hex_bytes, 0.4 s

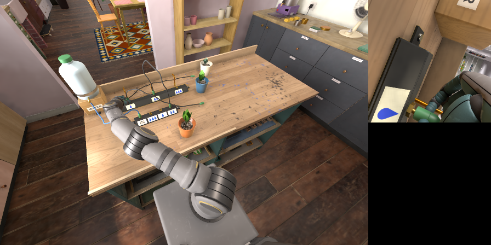R -335 585 635, 48 49 72, -83 0 55, 4, tips 15 26 91, 15 46 93, 5 38 53. Base. Head -25 52. Camera 631, 0 79 61, 100 0 0

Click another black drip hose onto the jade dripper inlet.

8407F982A800800800FFF8118597B581C7B979D800800800800800800800800
